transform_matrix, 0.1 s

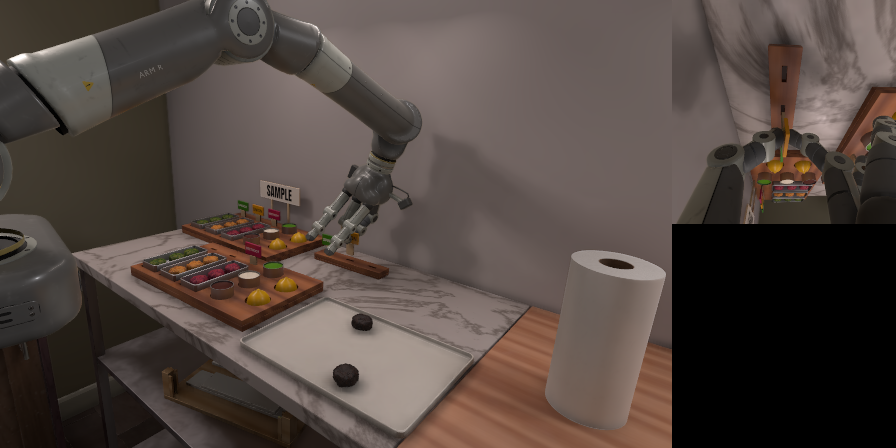R 748 90 82, -10 33 -94, -98 -19 4, 0, tips 0 -11 175, 30 117 164, 0 11 177, -30 113 167. Base. Camera 85 -621 392, 63 73 -28, 76 -65 3
matrix: 0.160 -0.982 -0.103 0.748 -0.925 -0.186 0.332 0.090 -0.345 0.042 -0.938 0.082; gripper: 0.000; thumb: 0.000 -0.011 0.175; index: 0.030 0.117 0.164; middle: 0.000 0.011 0.177; ring: -0.030 0.113 0.167
base: 0.000 0.000 0.000

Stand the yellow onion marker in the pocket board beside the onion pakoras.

matrix: 0.160 -0.981 -0.105 0.730 -0.925 -0.187 0.331 0.104 -0.344 0.044 -0.938 0.103; thumb: 0.000 0.012 0.162; index: 0.030 0.108 0.170; middle: 0.000 -0.026 0.155; ring: -0.030 0.110 0.169
